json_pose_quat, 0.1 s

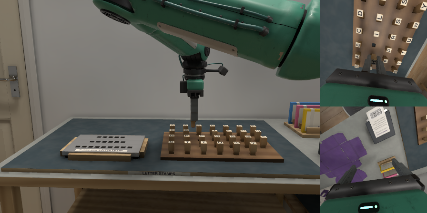R 574 64 246, 0 0 -100, 0 100 0, 110. L 458 565 105, 1 -1 -100, -97 -24 0, 16. Base. Camera -357 418 320, 93 30 -22, 30 -95 -1
{"right": {"position": [0.574, 0.064, 0.246], "rotation": [0.001, 0.000, -1.000, 0.001], "gripper": 0.110}, "left": {"position": [0.458, 0.565, 0.105], "rotation": [0.002, 0.789, -0.615, 0.006], "gripper": 0.016}, "base": [0.000, 0.000, 0.000]}

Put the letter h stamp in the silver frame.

{"right": {"rotation": [0.001, 0.000, -1.000, 0.002]}, "left": {"position": [0.444, 0.611, 0.113], "rotation": [0.003, 0.789, -0.615, 0.003], "gripper": 0.000}}
